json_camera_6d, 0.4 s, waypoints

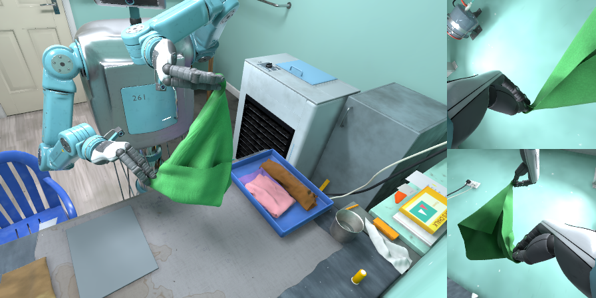R -170 63 580, 74 67 11, 41 -31 -86, 0, tips 16 40 125, 21 48 125, 2 46 125. L -15 -120 456, 96 26 -9, 20 -44 88, 0, tips 12 -41 125, 22 -46 124, 6 -50 127. Base. Camera 814, 9 -77 -64
{"right": {"position": [-0.170, 0.063, 0.580], "rotation": [0.537, -0.678, 0.502, 0.410, -0.311, -0.857], "gripper": 0.000, "thumb": [0.016, 0.040, 0.125], "index": [0.021, 0.048, 0.125], "middle": [0.002, 0.046, 0.125]}, "left": {"position": [-0.015, -0.120, 0.456], "rotation": [-0.187, 0.860, 0.474, 0.196, -0.440, 0.876], "gripper": 0.000, "thumb": [0.012, -0.041, 0.125], "index": [0.022, -0.046, 0.124], "middle": [0.006, -0.050, 0.127]}, "base": [0.000, 0.000, 0.000]}

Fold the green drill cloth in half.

{"right": {"position": [-0.165, 0.059, 0.577], "rotation": [0.538, -0.674, 0.506, 0.419, -0.307, -0.854], "gripper": 0.009, "thumb": [0.015, 0.031, 0.124], "index": [0.021, 0.063, 0.127], "middle": [0.003, 0.063, 0.125]}, "left": {"position": [-0.012, -0.123, 0.455], "rotation": [-0.187, 0.862, 0.471, 0.195, -0.437, 0.878], "gripper": 0.000, "thumb": [0.018, -0.067, 0.113], "index": [0.019, -0.031, 0.117], "middle": [0.005, -0.040, 0.121]}, "base": [0.000, 0.000, 0.000]}
